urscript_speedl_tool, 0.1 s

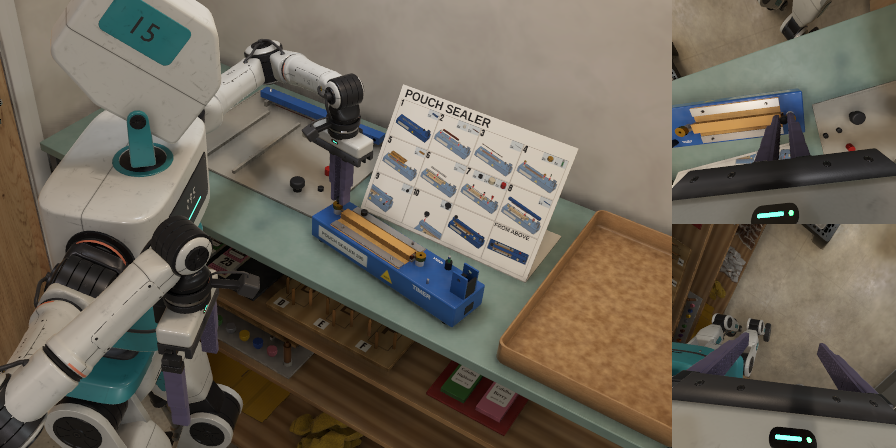R -173 984 839, 0 100 0, -18 0 -98, 128. L 46 1131 1483, 0 100 1, -73 0 69, 14. Base. Camera 1250, 2 63 77, 100 -3 0

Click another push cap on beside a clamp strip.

speedl(in_tool([0.000, 0.000, 0.000, 0.00, 0.00, 0.00]), a=5) # right
rq_move(0) # right
speedl(in_tool([0.077, -0.110, 0.057, 0.00, 0.00, 0.00]), a=5) # left
rq_move(243) # left
set_base([0.000, 0.000, 0.00])
